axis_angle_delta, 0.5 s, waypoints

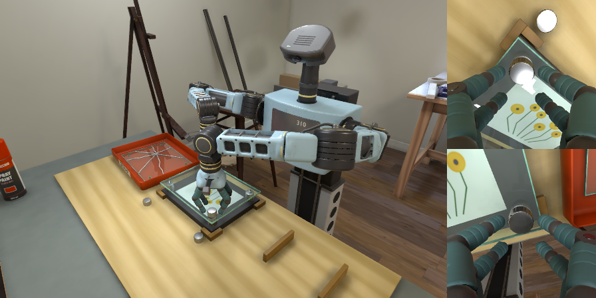R 315 -236 82, 0 0 -100, -27 -96 0, 36, tips 18 -26 131, 19 26 131, -19 26 131, -19 -25 131. L 481 -14 83, 0 0 -100, 66 -75 0, 36, tips 19 26 131, 19 -26 131, -19 -26 131, -19 25 131. Base. Camera 871 495 613, -58 -67 -47, -75 66 -2

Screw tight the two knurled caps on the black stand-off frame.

right position: 0.9 -2.1 0.0; rotation: -0.01 0.00 1.00 78.3; gripper: 3.6; thumb: 0.0 0.1 0.0; index: 0.0 0.0 0.0; middle: 0.0 0.0 0.0; ring: 0.0 0.1 0.0
left position: 2.3 -0.3 0.0; rotation: 0.00 -0.01 1.00 78.4; thumb: 0.0 0.0 0.0; index: 0.0 0.0 0.0; middle: 0.0 0.0 0.0; ring: 0.0 0.0 0.0
base: 0.0 0.0 0.0
